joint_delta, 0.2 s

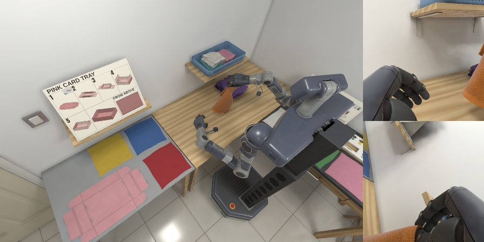R joints 43 53 -57 120 49 -67 -10, 500 -64 341, 57 15 -81, 44 78 45, 0, tips 15 43 122, 21 57 125, 4 56 124, -12 52 122, -28 55 109. L joints -1 -3 29 108 67 -73 -27, 452 171 161, 26 -68 -68, -91 7 -41, 35, tips 15 -22 124, 21 -72 125, 4 -72 125, -13 -72 122, -28 -74 109. Torso joints 583. Base. Camera -64 766 1225, 47 -35 -81, -57 -82 2

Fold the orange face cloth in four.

R520507508471601525407500t501510495i499493497m500499499r500500500l500500500 L486507483506485516582499t500499500i500500500m500501500r500501500l500501500 B500500500
